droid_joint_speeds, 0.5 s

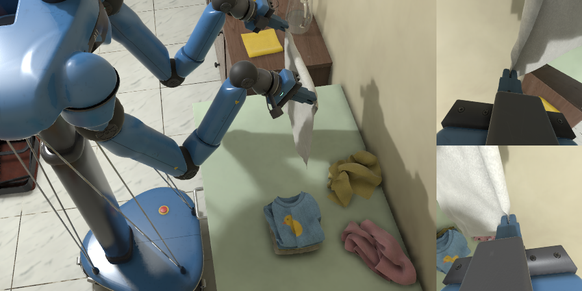R joints -22 22 125 -18 -92 -80, 614 -76 1202, 84 1 -55, 55 3 84, 4. L joints 3 18 132 2 -94 -90, 604 235 1202, 84 1 -55, -55 -3 -84, 2. Torso joints 735. Base. Camera 297 -898 2172, 4 58 -81, 99 -13 -5

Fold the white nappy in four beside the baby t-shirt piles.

[-0.10, 0.26, -0.65, -0.08, 0.32, -0.09, 0.93, 0.23, 0.03, -0.24, 0.18, 0.17, 0.13, 1.00, 0.000, 0.000, 0.000, 0.000]
